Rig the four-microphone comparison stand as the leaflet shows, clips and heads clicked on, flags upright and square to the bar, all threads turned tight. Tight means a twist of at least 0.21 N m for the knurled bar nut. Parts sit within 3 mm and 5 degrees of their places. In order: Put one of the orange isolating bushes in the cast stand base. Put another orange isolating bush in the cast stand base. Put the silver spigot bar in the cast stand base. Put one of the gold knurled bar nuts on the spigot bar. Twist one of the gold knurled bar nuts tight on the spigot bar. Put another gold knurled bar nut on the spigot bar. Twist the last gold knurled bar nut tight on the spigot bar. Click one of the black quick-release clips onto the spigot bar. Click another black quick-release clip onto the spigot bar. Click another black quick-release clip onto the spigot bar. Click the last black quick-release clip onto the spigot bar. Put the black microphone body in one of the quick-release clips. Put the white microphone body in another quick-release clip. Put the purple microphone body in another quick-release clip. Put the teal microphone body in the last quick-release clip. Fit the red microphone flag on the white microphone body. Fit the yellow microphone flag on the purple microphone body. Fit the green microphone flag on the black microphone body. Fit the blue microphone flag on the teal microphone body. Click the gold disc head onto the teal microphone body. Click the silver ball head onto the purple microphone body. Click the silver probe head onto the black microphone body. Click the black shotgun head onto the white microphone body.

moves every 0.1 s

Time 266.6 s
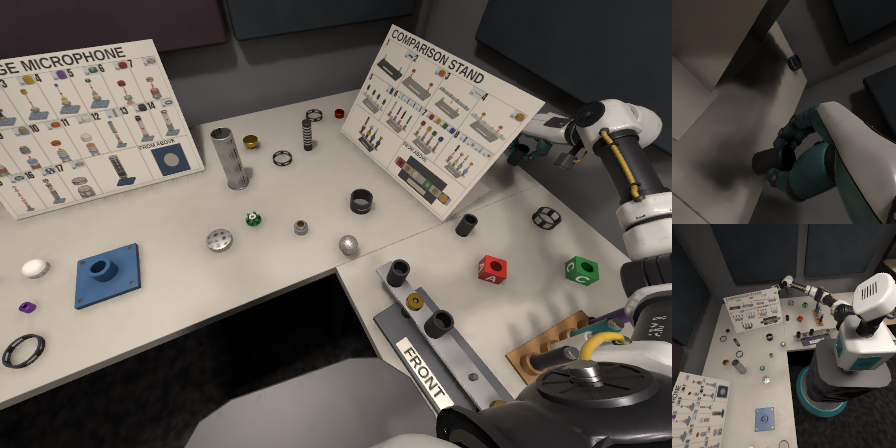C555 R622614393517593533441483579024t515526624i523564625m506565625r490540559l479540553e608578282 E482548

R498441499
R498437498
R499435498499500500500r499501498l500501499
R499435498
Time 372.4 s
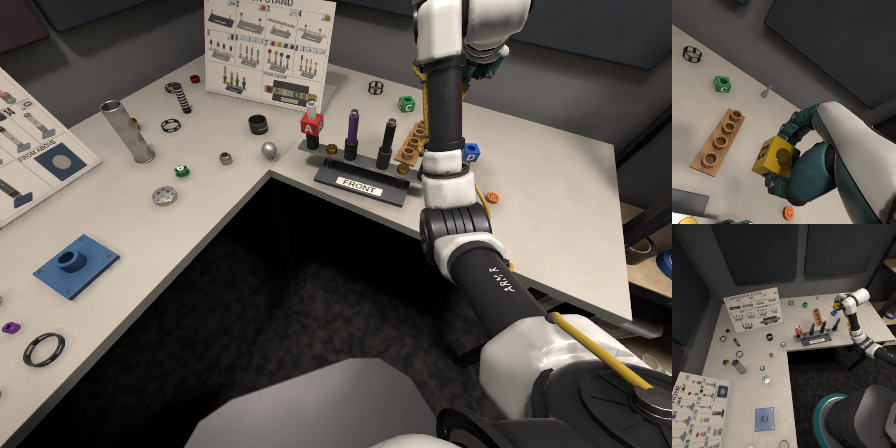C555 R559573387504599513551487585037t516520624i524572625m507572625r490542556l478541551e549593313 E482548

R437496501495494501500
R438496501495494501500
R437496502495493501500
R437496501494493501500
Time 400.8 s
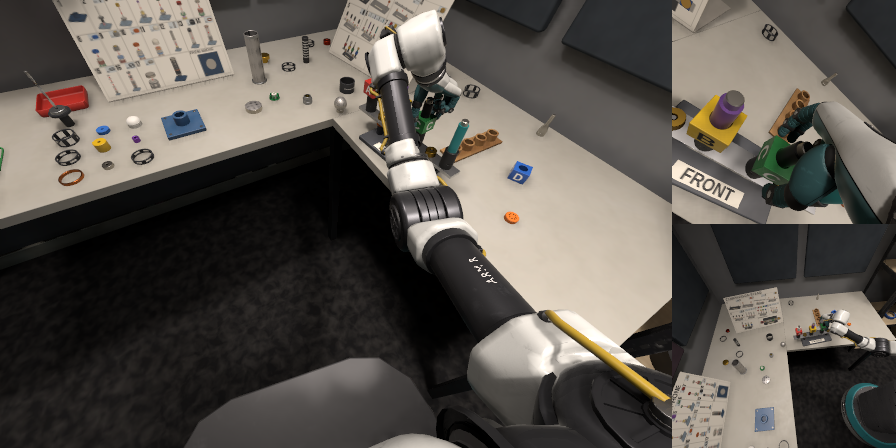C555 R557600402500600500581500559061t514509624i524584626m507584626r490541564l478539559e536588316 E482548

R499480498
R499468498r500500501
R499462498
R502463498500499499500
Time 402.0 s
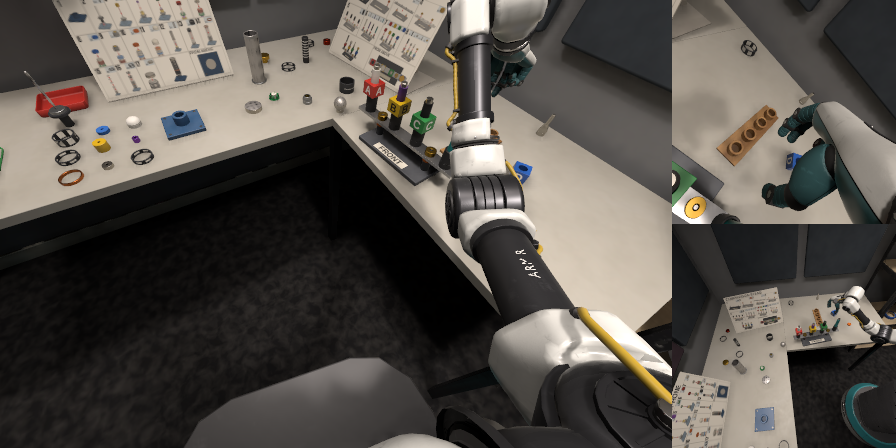C555 R587582397501600500571500571061t514509624i524584626m507584626r490541566l478539560e559582317 E482548

R558500488501492500500
R559501488501492500500
R559503489500492500500
R556510489500493500500
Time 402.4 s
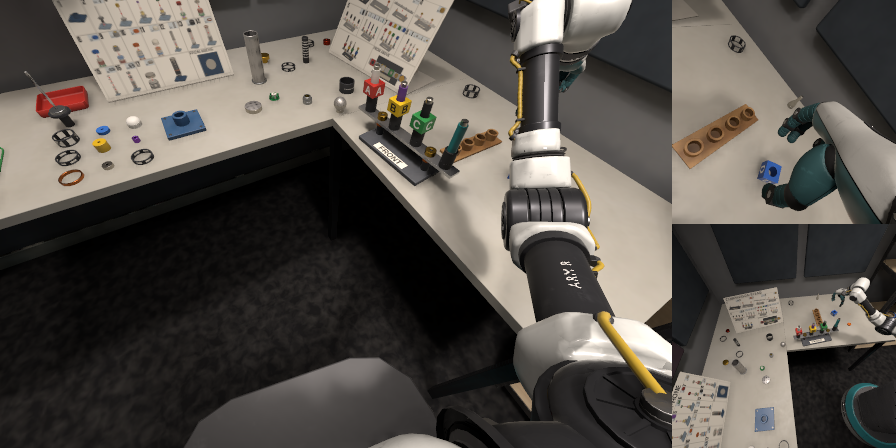C555 R609583393500600500563500578061t514509624i524584626m507584626r490541566l478539560e579580310 E482548

R552520489500493500500
R543533491501494500500
R533544493501495499500
R519552495
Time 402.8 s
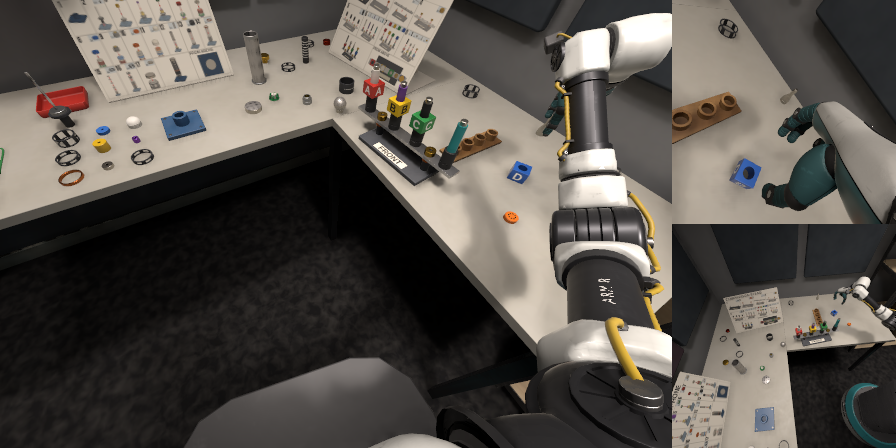C555 R626595390500600500556500583061t514509624i524584626m507585626r490541566l478539560e592581300 E482548

R509556497
R502551498
R500541498500500500500
R499524498
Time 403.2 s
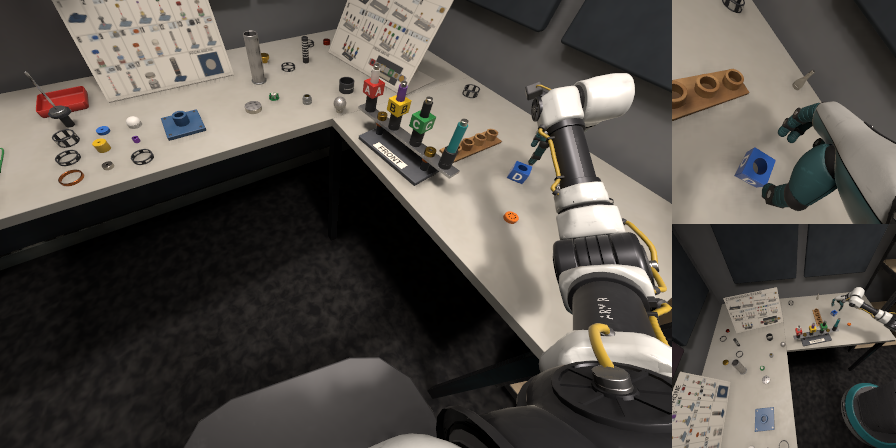C555 R629615390501600500556500583061t514509624i524584626m507584626r490541566l478539560e594587293 E482548

R499510498
hold
hold
hold
R499505499
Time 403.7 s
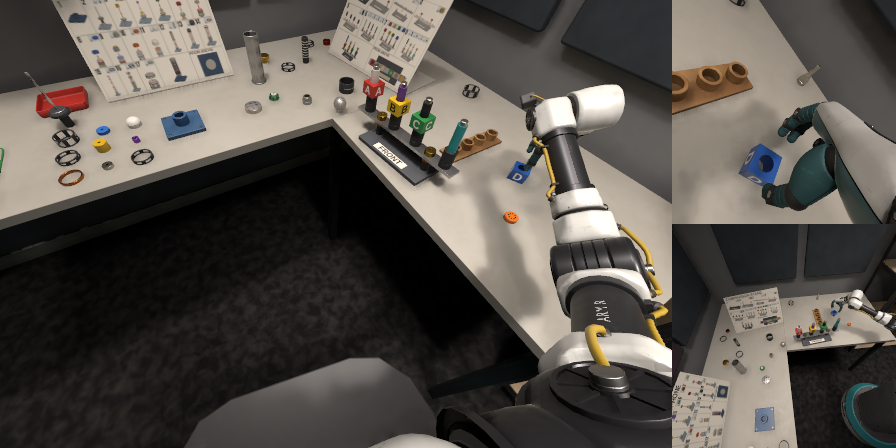C555 R629618390501600500555500583061t514509624i524584626m507585626r490541566l478539560e594589293 E482548

R498513498500500501500
R498519498
R499518498
R499516499501501500500
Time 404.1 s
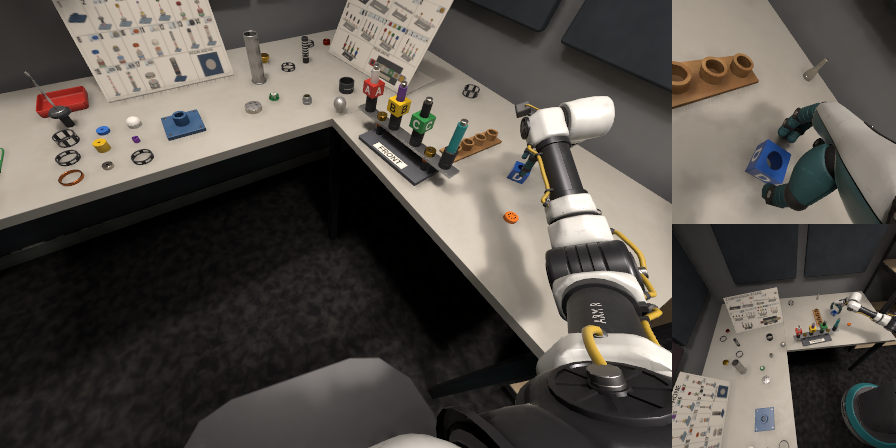C555 R629624390500600500555500583061t514509624i524584626m507585626r490541566l478539560e593591292 E482548

R499514498
R499508498
hold
hold
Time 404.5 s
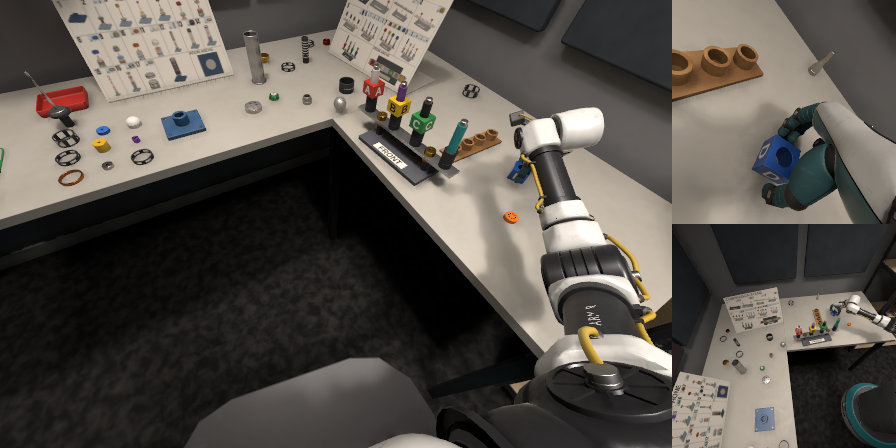C555 R629629390500600500556500583061t514509624i524584626m507585626r490541566l478539560e593592292 E482548

hold
Rt501506501i500496500m500495500
hold
Rt501505500i500495500m500495500
Rt500504500i500495500m500495500
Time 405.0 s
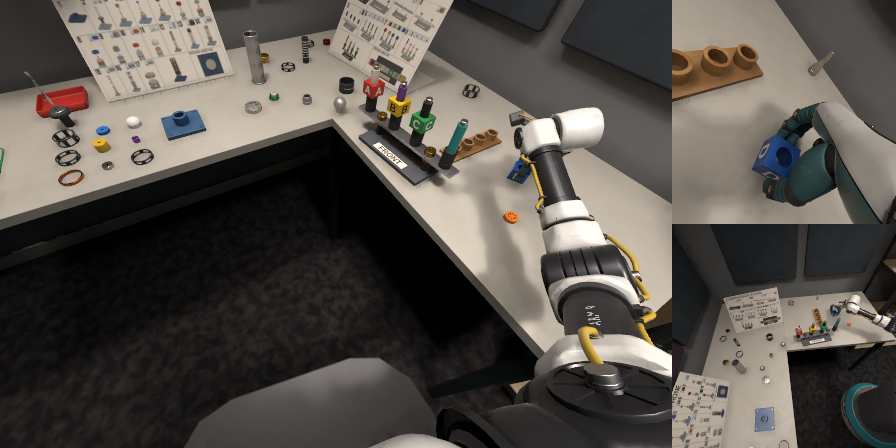C555 R629629390500600500556500583050t515514625i524580626m506579626r490541566l478539560e593592292 E482548

Rt500503500i500495500m500494500
Rt500504500i500495500m500494500
Rt500504500i500495500m500494500
Rt500504500i500494500m500494500
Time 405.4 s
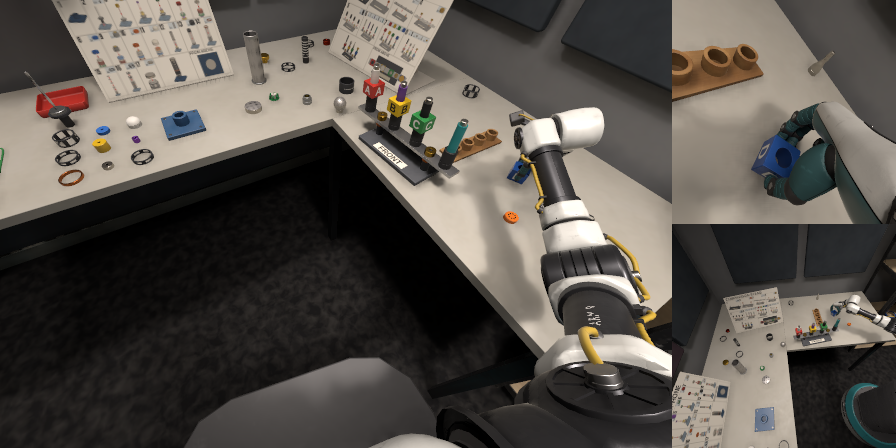C555 R629629390500600500556500583040t515518625i524574626m506573626r490541566l478539560e593592292 E482548

Rt500499500i500494500m500499500
Rt500501499i500499499m500498499
Rt500511498i500497499m500495498r500500499l501500499
Rt501520496i499494498m500491497r500500497l501500497
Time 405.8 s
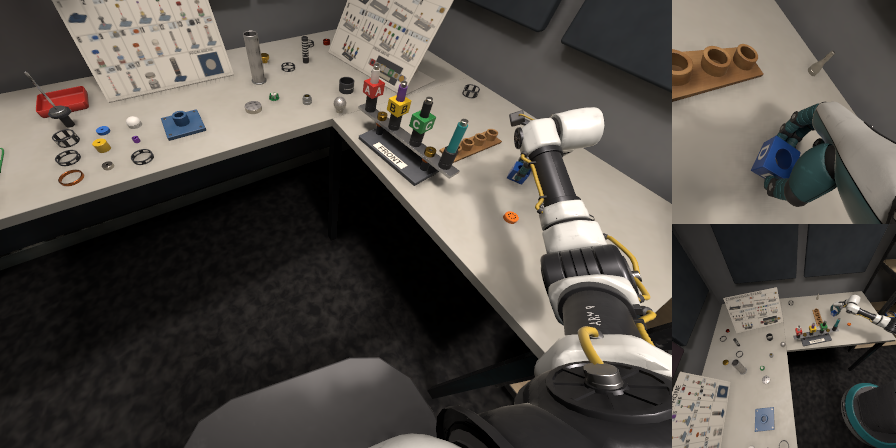C555 R629629390500600500556500583038t515518624i524572625m507571625r490541565l479539559e593592292 E482548

Rt502524495i499490498m499489497
Rm499489496r500500497l501500497
R499497499i499489498m499488496r500500497l501500497
R499494499
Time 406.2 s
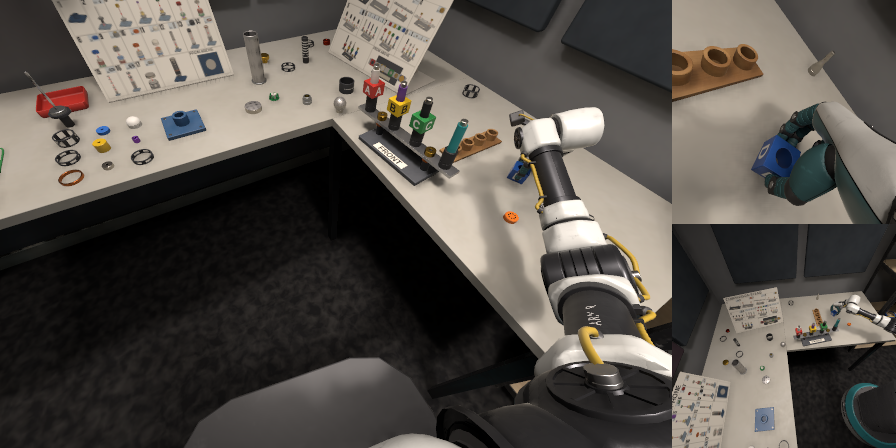C555 R629629390500600500556500583037t515519624i524571625m506571625r490540561l479539556e593592292 E482548

R499488499r500500497l500500498
R499480498r500500497l500500498
R495471498500497500500
R488463496500493500500r500501498l500501498
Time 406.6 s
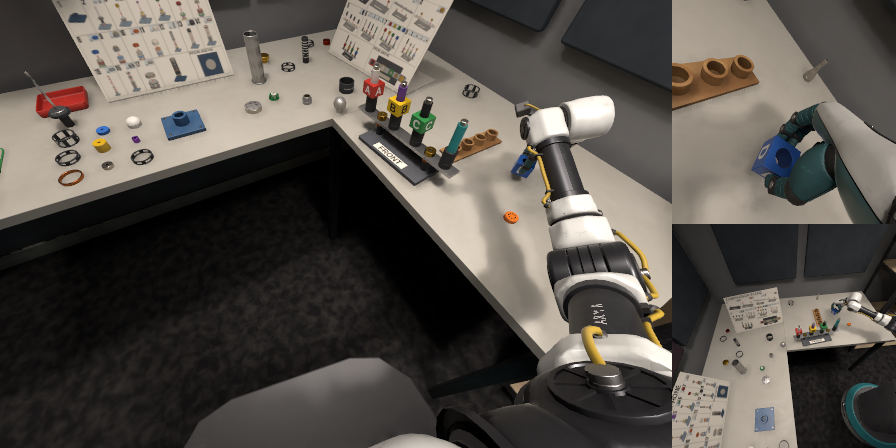C555 R628621390500600500554500584037t515519624i524571625m506571625r491540558l479539553e594590292 E482548

R480455496500488500500
R472450494500484500500
R468447494500481500500t501522495r499501499l500501499
R465446493500479501500
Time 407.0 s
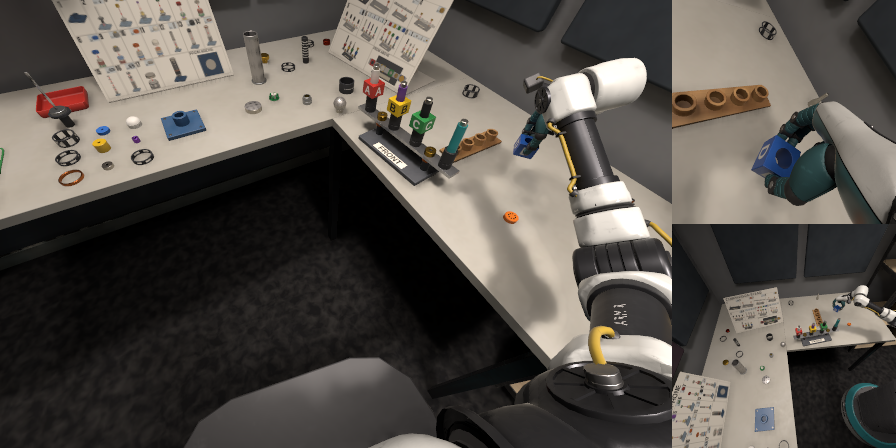C555 R618604388500600500536500593037t515519624i524571625m506571625r490541557l479541552e599585290 E482548

R465448494500479501500
R464451494500479501500r500501499l500501499
R464455494500479500500
R464459493500478500500
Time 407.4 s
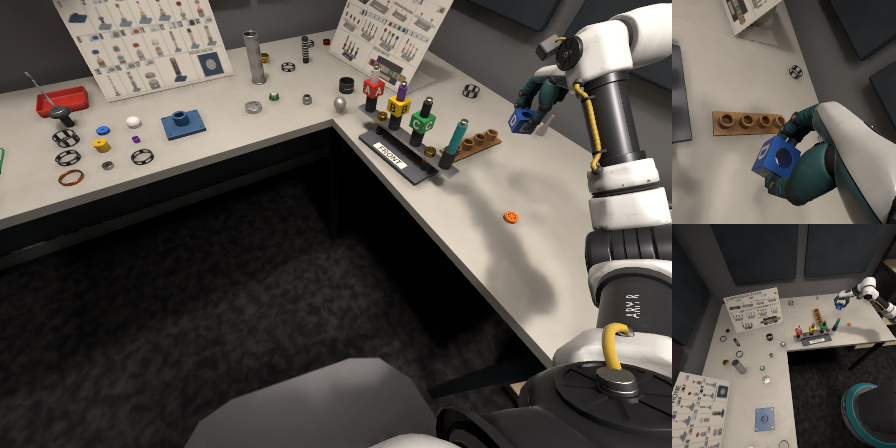C555 R604586386500600500508499600037t515519624i524571625m506571625r490542556l478542551e600579292 E482548

R464465493499478500500
R465470493499479501500
R464476494500479501500
R465482494500479501500
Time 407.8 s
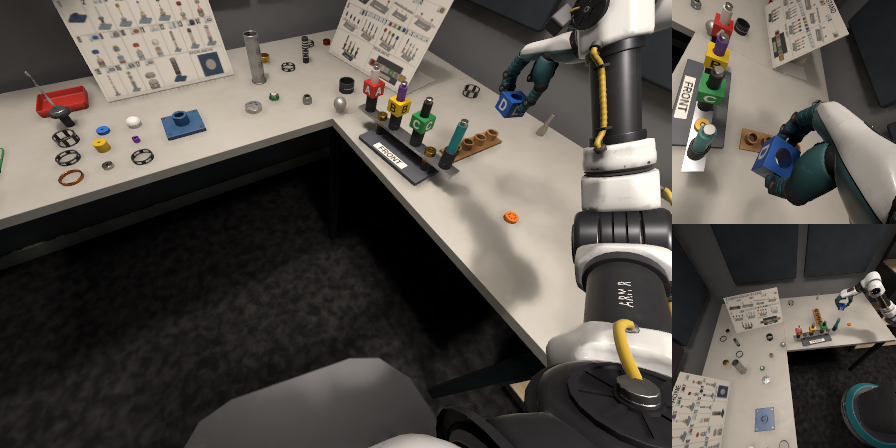C555 R591576384500600500480500598037t515519624i524571625m506571625r490542556l478542551e596577298 E482548

R464487494500478500500
R465490494500479500500
R464493494500479500500
R464495493500479501500
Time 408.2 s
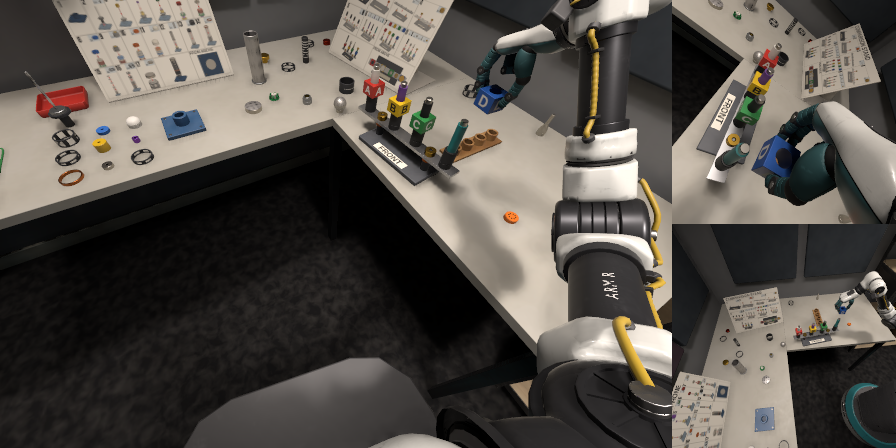C555 R578573383500600500453500589037t515519624i524571625m506571625r490542556l478542551e591577303 E482548

R470502494500482501500
R480512495500488500500
R491516497
hold
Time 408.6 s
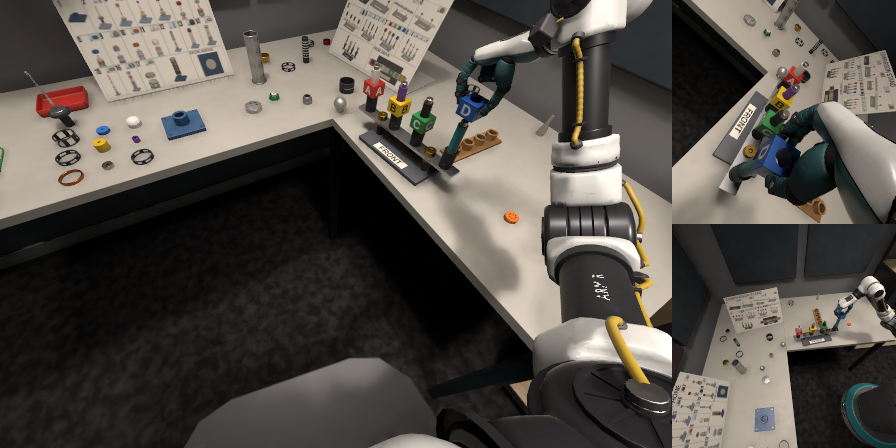C555 R571578381500600500441500581037t515519624i524571625m506571625r490542556l478542551e589580303 E482548

R499501499500500501500
hold
hold
R498501499500499500500
R498503500
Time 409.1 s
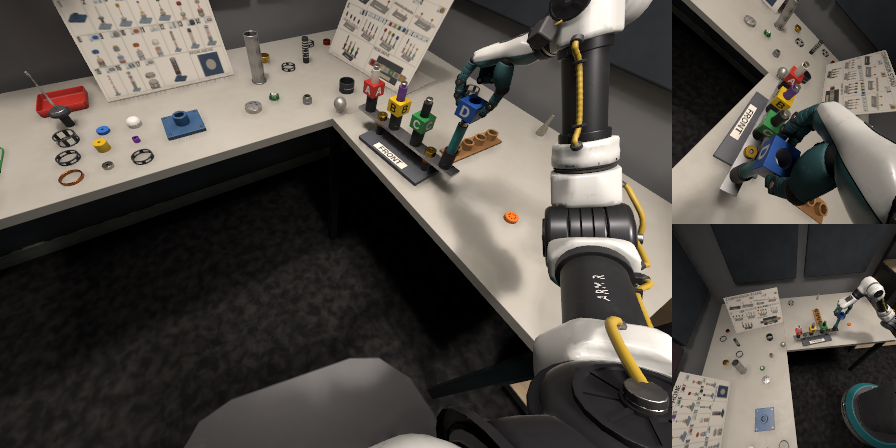C555 R571578382499600500441500581037t515519624i524571625m506571625r490542556l478542551e589580303 E482548

R498504500
R499503499
R499504498
R499505498
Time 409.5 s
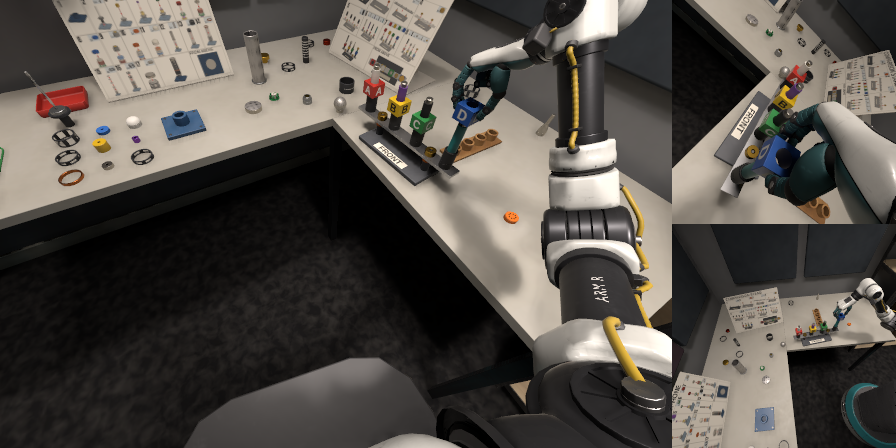C555 R570580382499600499441500580037t515519624i524571625m506571625r490542556l478542551e589581302 E482548

R499508499
R500511499
R500516499
R500519499
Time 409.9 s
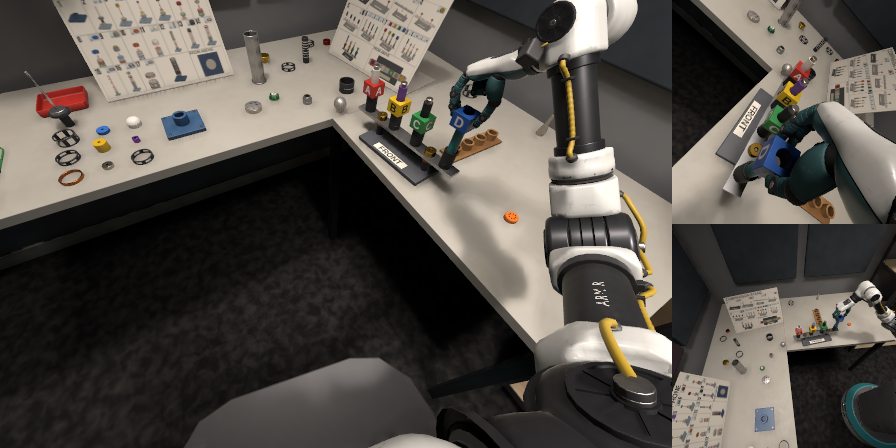C555 R571585382499600499441500580037t515519624i524571625m506571625r490542556l478542551e591583300 E482548

R499523498
R499524498
R499523499
R499519499
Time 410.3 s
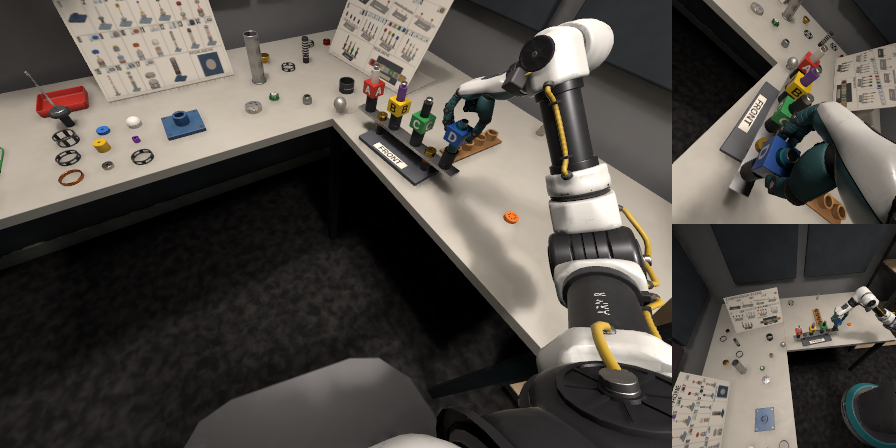C555 R570594382499600499440500580037t515519624i524571625m506571625r490542556l478542551e593586296 E482548

R499514499
R499509498
R500505499
R500503499
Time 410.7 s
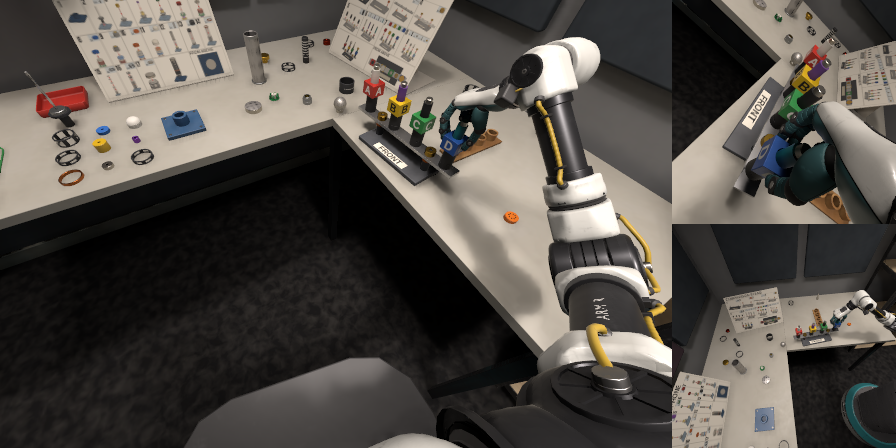C555 R570599382499600499440500580037t515519624i524571625m506571625r490542556l478542551e594588294 E482548

R499501499
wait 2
Rt501511498i499495499m500494498
Rt501500500i500499500m500499500
Rt500498500i500502500m500502500
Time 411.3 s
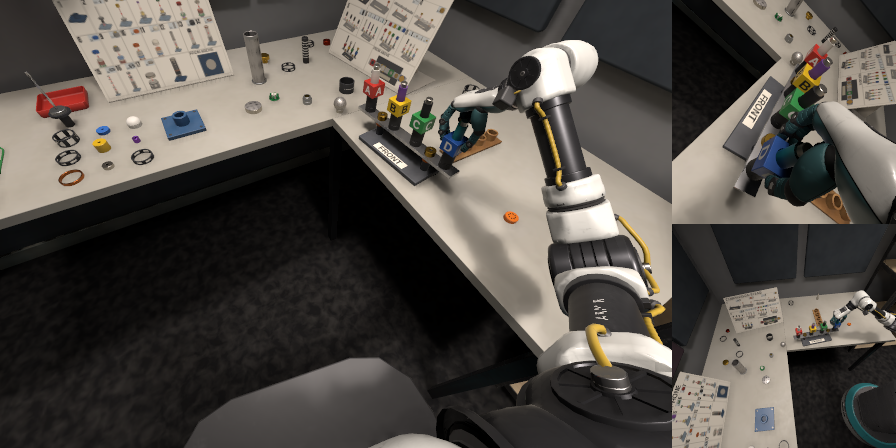C555 R570600382499600500441500580039t515518624i523571625m506571625r490542556l478542551e594588294 E482548

Rt500496500i500504500m500504500
Rt500491500i500512500m500512500r500499502l500499501
Rt500490500i500512500m500513500r500497503l501497503
Rt500494500i500508500m500509500r500498506l500499504
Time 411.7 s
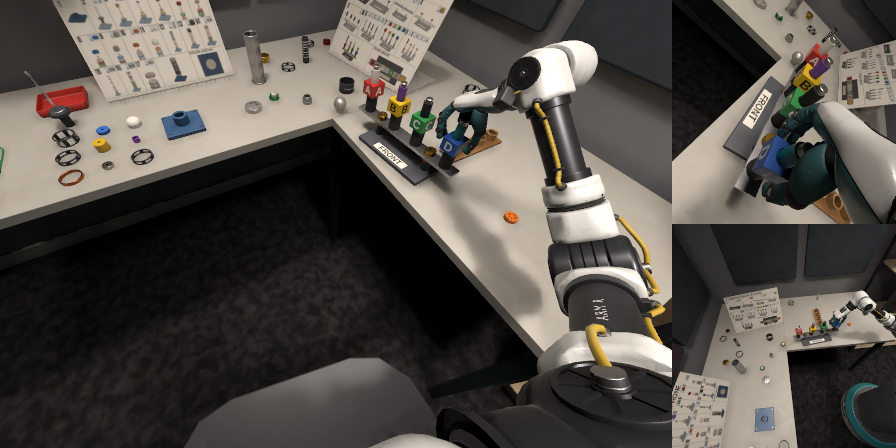C555 R570600382499600499441500580060t515509624i524583625m506583625r490540558l478540553e594589294 E482548

Rt500499500m500503500r500499504l500499503
Rr500500503l500501504
Rr500500502l501499504
Rr500500502l501499504
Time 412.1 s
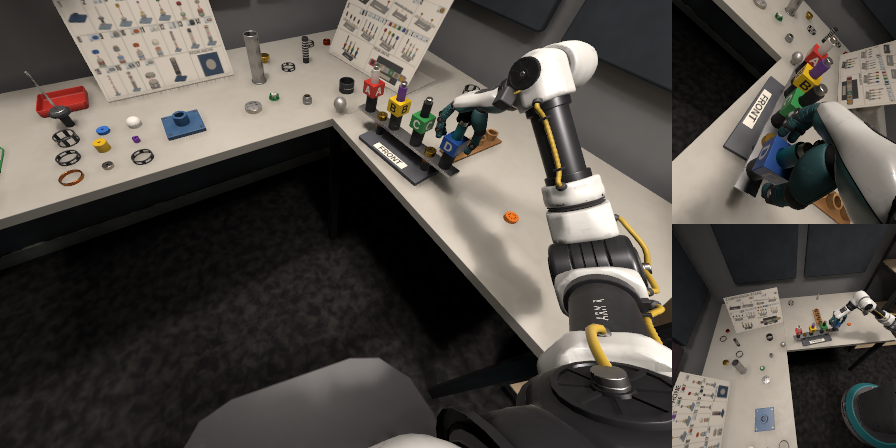C555 R570600382499600499441500580060t515509624i524584625m506585625r490540563l478539558e594588294 E482548

Rr500500502
R500491499r500500502
R500479499r500500502
R500467499
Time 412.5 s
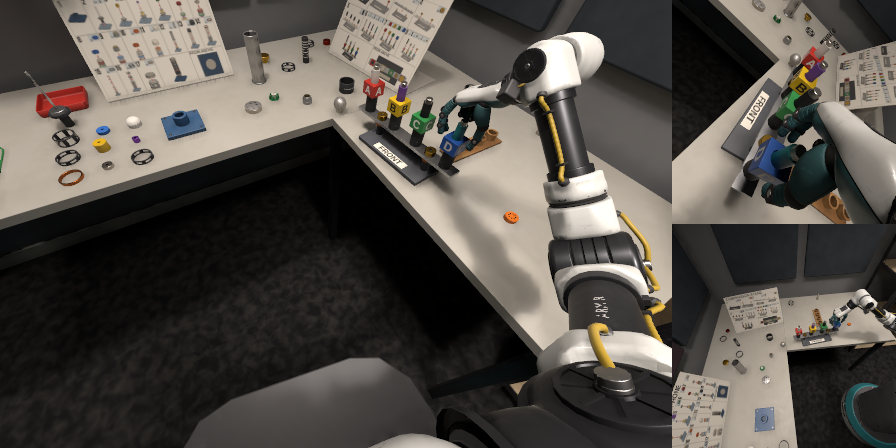C555 R571596382499600500441500580060t515509624i524584625m506584625r490540565l479539559e593588295 E482548

R499462498
R499460498
R499458498
R489462503500498500500
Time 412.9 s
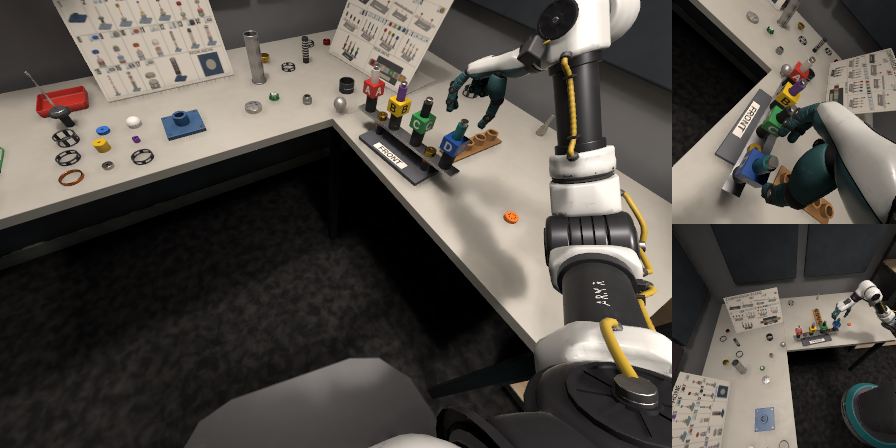C555 R571581382499600500441500580060t515509624i524584625m506584625r490540565l479539559e590583301 E482548

R471470509500495499500
R452481516500491499500
R442490519500490499500
R439495520500489500500
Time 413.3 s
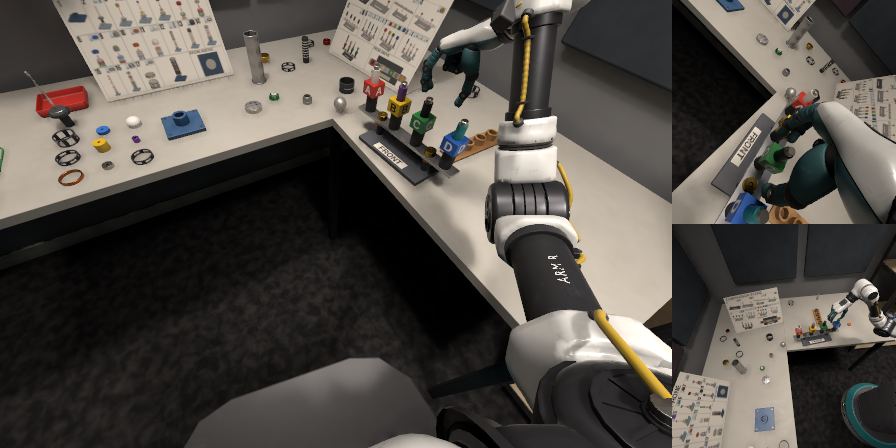C555 R553575388500600499432500574060t515509624i524584625m506584625r490540565l479539559e571580313 E482548

R440498519500489500500
R440498520501489500500
R441498520501490499500
R440498520501490499500
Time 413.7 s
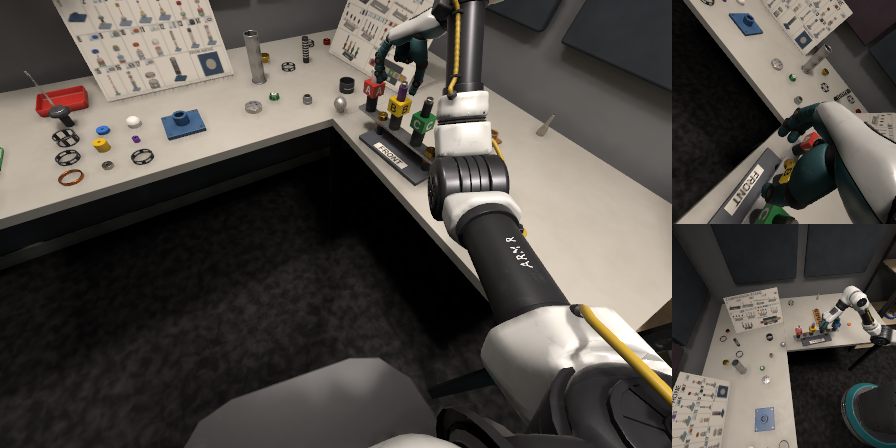C555 R531575397500600499422500563060t515509624i524584625m506584625r490540565l479539559e549575321 E482548

R440498519501489499500
R446498517501490500500
R457498513501492500500
R473498508501496500500
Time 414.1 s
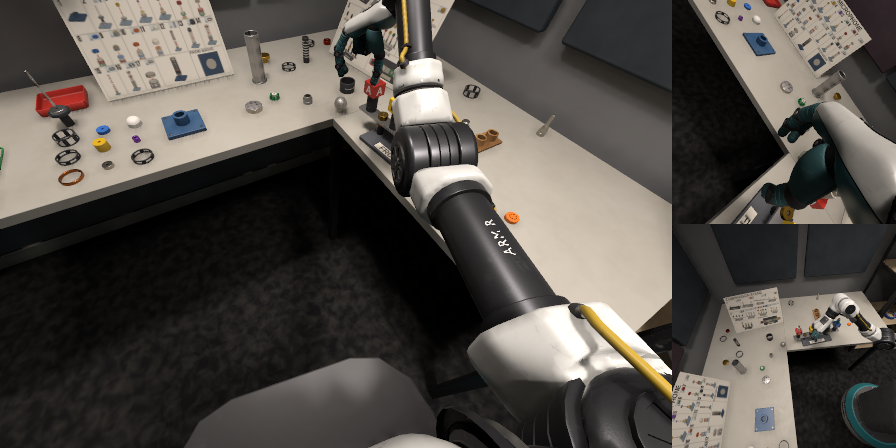C555 R512575403500600499415501553060t515509624i524584625m506584625r490540565l479539559e534565323 E482548

R488498503501498500500
hold
hold
hold
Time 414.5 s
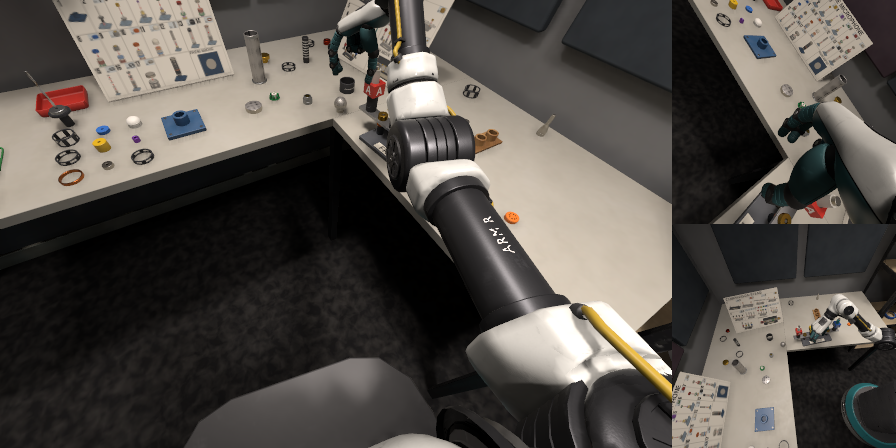C555 R511575404500600500415500552060t515509624i524584625m506584625r490540565l479539559e531562324 E482548

hold
hold
R499499498
hold
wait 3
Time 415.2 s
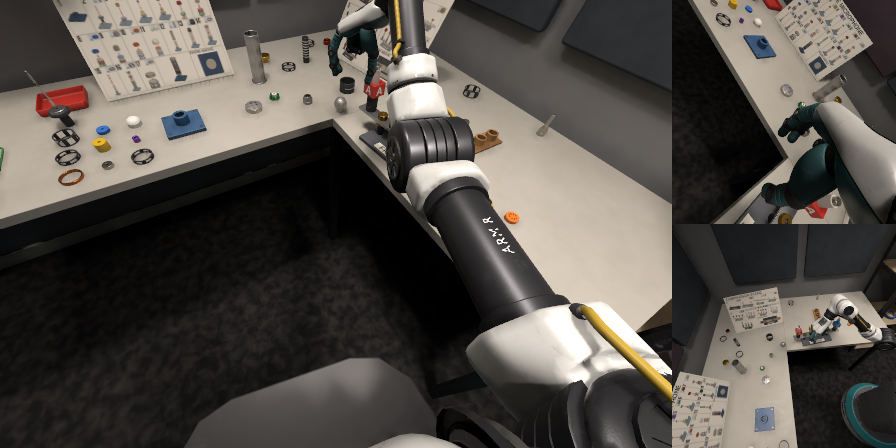C555 R511575404500600500415500552060t515509624i524584625m506584625r490540565l479539559e531563324 E482548

B502500500
B505499501
B508499502
B512498503
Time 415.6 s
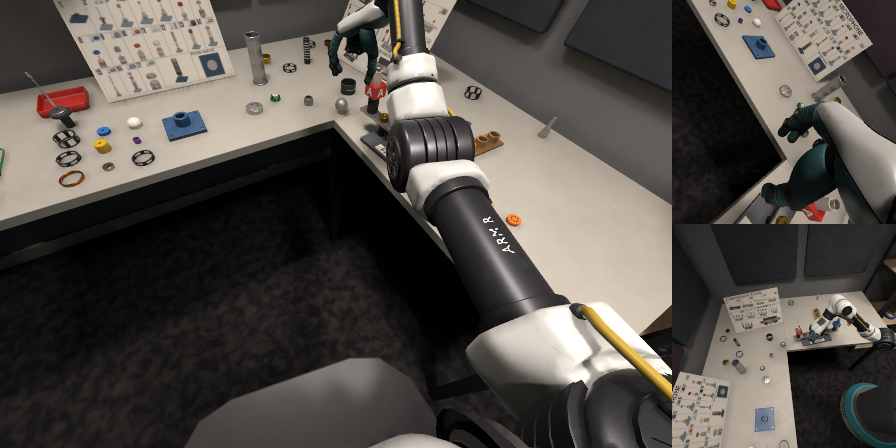C555 R510575404500600500415500552060t515509624i524584625m506584625r490540565l479539559e531563323 E482548

B516498503
B520497504
B523497505
B526497506
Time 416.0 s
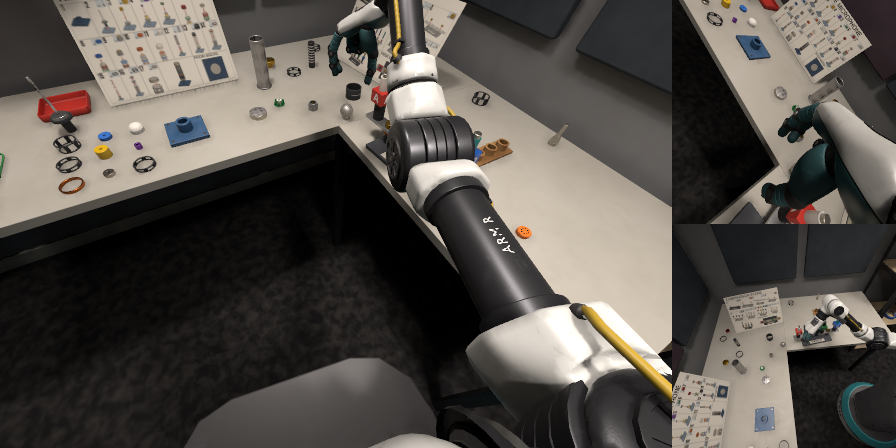C555 R510575404500600500415500552060t515509624i524584625m506584625r490540565l479539559e532562323 E482548

B529497506
B533496506
B536495507
B538495508
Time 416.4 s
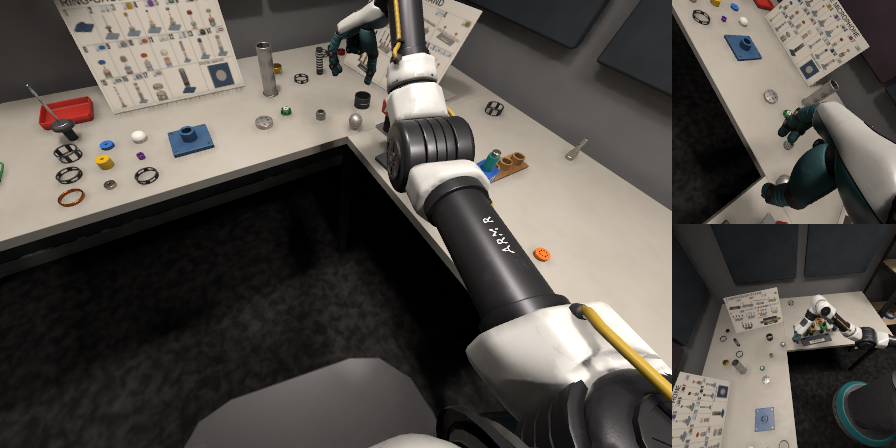C555 R510575404500600500415500552060t515509624i524584625m506584625r490540565l479539559e532563322 E482548

B540495508
B542495508
B544495509
B546495510
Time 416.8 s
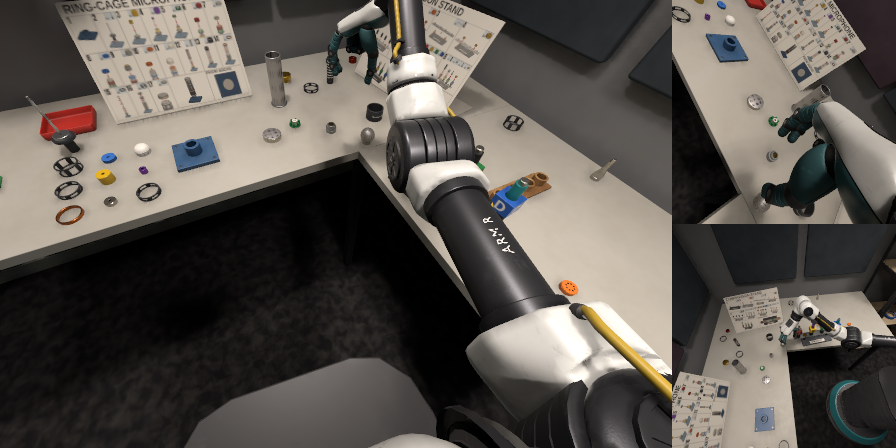C555 R510575404500600500415500552060t515509624i524584625m506584625r490540565l479539559e532563321 E482548

B548494510
B549494510
B551493510
B551494511
